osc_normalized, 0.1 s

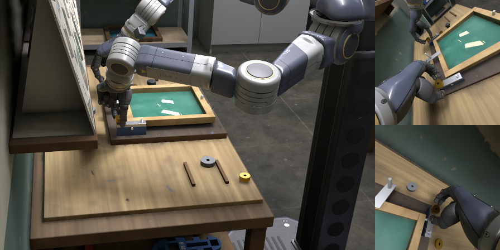R 591 -139 81, 1 0 -100, 99 -17 1, 36, tips 15 21 124, 24 72 125, 7 72 126, -10 41 60, -22 40 55. L 591 124 80, 0 0 -100, -9 100 0, 37, tips 16 -21 124, 24 -73 125, 6 -73 126, -10 -40 61, -22 -40 55. Base. Camera 735 1411 727, -22 -86 -46, -97 22 5

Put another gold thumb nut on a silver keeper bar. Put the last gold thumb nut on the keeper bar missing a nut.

[0.000, 0.000, 0.000, 0.000, 0.000, 0.000, 0.23, 0.000, 0.000, 0.000, 0.000, 0.000, 0.000, 0.000, 0.000, 0.000, 0.000, -0.003, 0.006, -0.006, 0.005, 0.001, 0.000, 0.000, 0.000, 0.000, 0.000, 0.000, 0.21, 0.000, 0.000, 0.000, 0.000, 0.000, 0.000, 0.000, 0.000, 0.000, 0.000, 0.003, 0.006, 0.008, 0.009, 0.013, 0.000, 0.000, 0.000]
